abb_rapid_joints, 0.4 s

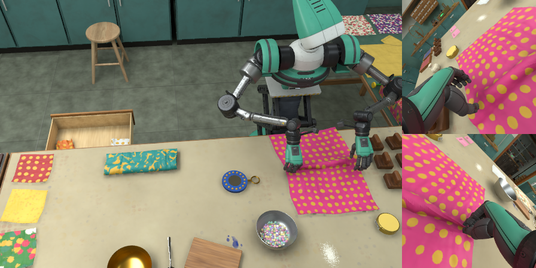R joints 59 45 -56 112 35 -83 57, 541 -147 876, 0 0 -100, 100 -5 0, 0, tips 15 37 126, 21 50 126, 4 47 126, -13 47 122, -28 49 109. L joints 72 49 -69 113 42 -76 58, 546 138 898, 3 1 -100, -100 6 -3, 56, tips 15 -12 124, 21 -82 126, 4 -83 125, -13 -83 121, -28 -84 109. Torso joints 225. Base. Camera 1502 -713 2270, -66 9 -75, 12 99 1
T_ROB_R: MoveAbsJ [58.6,44.9,-56.0,112.0,34.6,-82.8,57.4], vmax, fine, tool0;
T_ROB_R: g_MoveTo 0.0;
T_ROB_R: Set_thumb [15.3,37.1,125.8];
T_ROB_R: Set_index [21.3,50.2,125.5];
T_ROB_R: Set_middle [4.4,47.4,125.5];
T_ROB_R: Set_ring [-12.5,46.9,121.8];
T_ROB_R: Set_little [-27.9,49.4,109.2];
T_ROB_L: MoveAbsJ [72.2,49.0,-68.7,112.6,42.2,-76.2,58.0], vmax, fine, tool0;
T_ROB_L: g_MoveTo 55.9;
T_ROB_L: Set_thumb [15.2,-11.5,124.4];
T_ROB_L: Set_index [21.3,-82.2,125.8];
T_ROB_L: Set_middle [3.8,-82.7,125.0];
T_ROB_L: Set_ring [-12.5,-83.0,121.3];
T_ROB_L: Set_little [-27.7,-84.3,109.5];
Set_torso [224.7];
Set_base [0.0,0.0,0.0];

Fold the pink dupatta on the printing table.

T_ROB_R: MoveAbsJ [58.4,44.8,-56.3,111.8,34.3,-82.5,57.4], vmax, fine, tool0;
T_ROB_R: Set_thumb [16.3,53.5,120.5];
T_ROB_R: Set_index [20.4,43.5,123.0];
T_ROB_R: Set_middle [4.2,44.2,123.9];
T_ROB_R: Set_ring [-12.5,47.6,121.8];
T_ROB_R: Set_little [-27.8,50.1,109.1];
T_ROB_L: MoveAbsJ [71.7,49.7,-68.7,113.8,42.0,-76.3,58.4], vmax, fine, tool0;
T_ROB_L: Set_thumb [15.4,-11.6,124.4];
T_ROB_L: Set_index [21.2,-82.2,125.8];
T_ROB_L: Set_middle [3.9,-82.8,125.0];
T_ROB_L: Set_ring [-12.6,-83.1,121.2];
T_ROB_L: Set_little [-27.7,-84.5,109.4];
Set_base [0.0,0.1,0.0];
